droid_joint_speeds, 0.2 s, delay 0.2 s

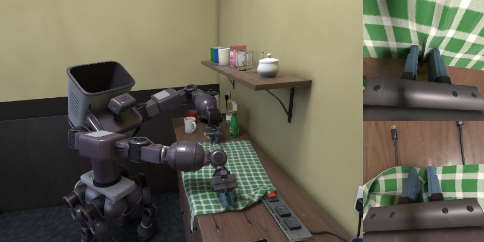R joints 130 21 -87 20 -122 74 78, 1019 -98 903, 50 -46 -74, -68 -74 0, 16. L joints -45 121 80 105 101 -77 -18, 674 376 894, 1 0 -100, -83 -56 0, 20. Torso joints 64. Camera 1368 -771 1509, -60 73 -33, 79 62 -6

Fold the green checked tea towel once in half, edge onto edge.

[-0.01, 0.09, -0.01, 0.19, -0.02, 0.01, 0.11, 0.96, 0.01, 0.01, 0.00, 0.01, -0.02, -0.01, 0.01, 0.95, 0.000]
